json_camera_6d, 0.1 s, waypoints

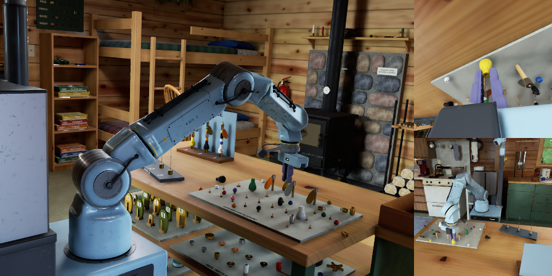R 257 130 1413, -6 98 18, 45 19 -87, 11. Base. Camera 432, 6 -98 -19
{"arm": {"position": [0.257, 0.130, 1.413], "rotation": [0.890, -0.030, 0.454, 0.451, 0.192, -0.872], "gripper": 0.011}, "base": [0.000, 0.000, 0.000]}

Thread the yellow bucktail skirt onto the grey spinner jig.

{"arm": {"position": [0.244, 0.081, 1.412], "rotation": [0.890, -0.033, 0.455, 0.452, 0.191, -0.871], "gripper": 0.009}, "base": [0.000, -0.001, 0.000]}
